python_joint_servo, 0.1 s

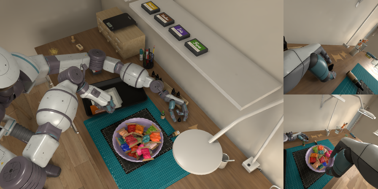R joints 145 26 -83 119 -106 97 -75, 633 82 321, 3 14 -99, 98 -19 1, 26, tips 21 26 153, 22 90 155, 9 54 93. L joints 95 50 -66 67 114 -21 25, 999 332 15, 30 -82 -49, -94 -34 0, 21, tips 23 -30 153, 22 -88 154, 9 -54 92. Torso joints 281. Camera 1001 -659 1359, -16 64 -76, 97 24 0
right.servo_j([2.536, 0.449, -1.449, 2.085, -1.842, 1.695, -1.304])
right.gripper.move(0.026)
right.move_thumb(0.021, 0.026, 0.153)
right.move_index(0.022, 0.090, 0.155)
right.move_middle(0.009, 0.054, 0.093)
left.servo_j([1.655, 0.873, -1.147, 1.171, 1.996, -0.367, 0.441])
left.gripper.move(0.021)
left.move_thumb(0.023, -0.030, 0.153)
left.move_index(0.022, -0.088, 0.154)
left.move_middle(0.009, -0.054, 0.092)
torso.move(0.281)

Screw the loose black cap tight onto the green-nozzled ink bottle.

right.servo_j([2.536, 0.449, -1.449, 2.084, -1.842, 1.695, -1.305])
right.move_middle(0.008, 0.054, 0.093)
left.servo_j([1.655, 0.871, -1.149, 1.168, 1.994, -0.368, 0.439])
left.gripper.move(0.006)
left.move_thumb(0.022, -0.041, 0.151)
left.move_index(0.023, -0.078, 0.153)
left.move_middle(0.009, -0.054, 0.088)
